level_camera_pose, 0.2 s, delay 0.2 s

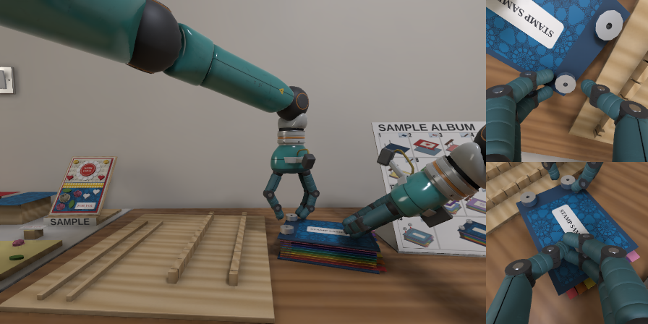R 197 149 416, -54 63 56, 72 -1 70, 0, tips 0 -5 145, 12 3 146, -12 3 146. L 105 149 516, 1 100 0, -98 1 -22, 33, tips 0 26 146, 12 -24 146, -12 -25 147. Base. Head 36 4. Camera 213, 0 8 100, 100 0 0
R549537354446563556572499570000t500500500i500500500m500500500 L526537379501600500402501478033t500500500i500500500m500500500 B500500500 E500500

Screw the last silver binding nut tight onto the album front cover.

R550538354446563556572500570000t500502499i500498499 L526537379501600500402501478021t500493500i500504500m500505500
